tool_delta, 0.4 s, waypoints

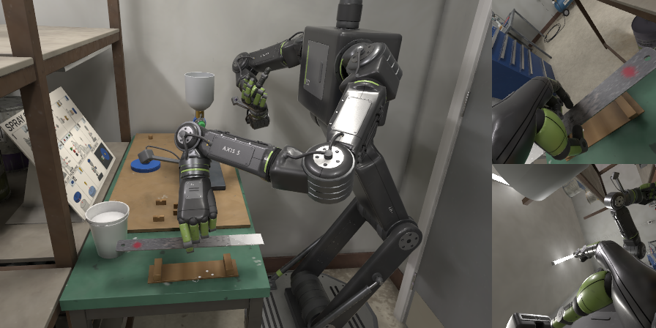R 47 188 1097, 25 -93 -27, -49 12 -86, 96, tips 15 -12 123, 23 105 124, 6 107 125, -10 40 66, -21 39 59. L -94 459 624, 5 100 0, -10 1 99, 18, tips 17 -24 107, 17 -68 108, 6 -45 63, -10 -43 56, -22 -42 51. Base. Camera 534, 2 40 92, 100 -4 0

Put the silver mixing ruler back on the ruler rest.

R500500500500500500500t500500500i500499500m499501500r500500500l499500500 L500501507499498501485t500489495i502512494m500500500r500500500l500500500 B500500500
